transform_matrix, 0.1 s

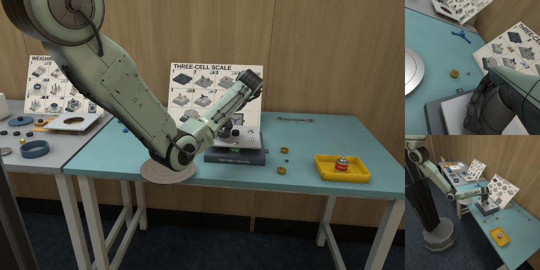R 587 275 921, 0 -1 -100, -2 100 -1, 0, tips 23 41 128, 25 68 130, 8 54 77, -13 51 69. Base. Camera 19 -536 1405, 47 77 -44, 86 -52 0
matrix: -1.000 -0.017 -0.004 0.587 -0.017 1.000 -0.010 0.275 0.004 -0.010 -1.000 0.921; gripper: 0.000; thumb: 0.023 0.041 0.128; index: 0.025 0.068 0.130; middle: 0.008 0.054 0.077; ring: -0.013 0.051 0.069
base: 0.000 0.000 0.000

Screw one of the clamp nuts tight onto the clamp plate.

matrix: -0.936 0.351 0.001 0.588 0.351 0.936 -0.004 0.273 -0.002 -0.003 -1.000 0.919; thumb: 0.023 0.046 0.126; index: 0.025 0.064 0.129; ring: -0.013 0.050 0.070
